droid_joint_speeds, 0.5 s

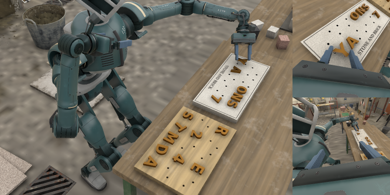R joints 78 44 -4 114 -50 93 -5, 279 -164 375, 2 93 -38, 99 4 13, 110. L joints 85 70 -84 59 -49 73 -72, 549 471 40, 42 -58 -70, -81 -58 0, 51. Torso joints 300. Base. Camera 947 -882 1020, -43 58 -69, 80 60 1

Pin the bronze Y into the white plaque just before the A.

[0.00, 0.00, 0.00, 0.00, 0.00, 0.00, 0.00, 0.00, -0.07, 0.00, 0.00, 0.00, 0.04, -0.05, -0.05, 0.62, 0.000, 0.000, 0.000, 0.000]
